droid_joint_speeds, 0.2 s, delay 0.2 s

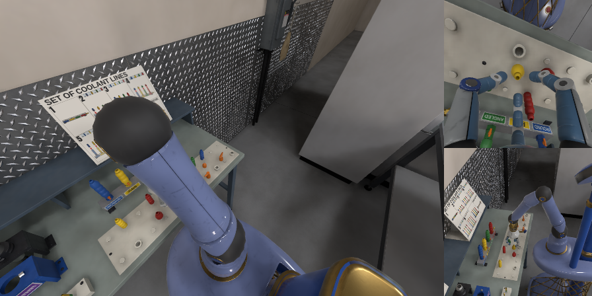R joints -20 19 -23 133 14 31 -95, 386 -5 63, 0 0 -100, 17 99 0, 45, tips 0 -30 147, 26 15 146, -27 15 146. Torso joints 532. Base. Camera -9 90 730, 43 -52 -74, -77 -64 0

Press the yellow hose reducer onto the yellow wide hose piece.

[0.11, 0.16, 0.09, 0.01, 0.23, -0.14, -0.24, 0.82, 0.000, 0.007, 0.009, 0.003, -0.001, 0.015, -0.001, -0.002, 0.015, -0.002, 0.000, 0.000, 0.00]
